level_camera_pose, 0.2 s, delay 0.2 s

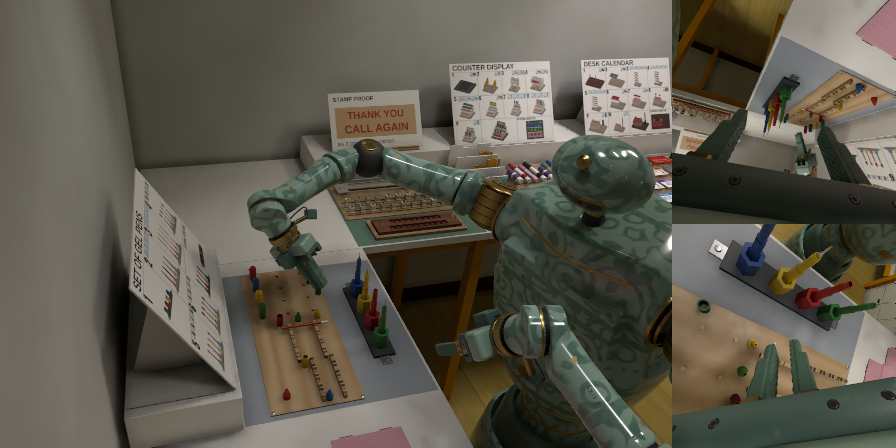R 0 789 1018, 57 82 -10, 67 -53 -51, 15. L 266 704 750, -34 71 62, -88 0 -48, 80. Base. Camera 901, 3 53 85, 100 -5 0
R500697505557582490567447449015 L566676437466571562412500452080 B500500500

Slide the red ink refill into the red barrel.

R490705495543590509534493406015
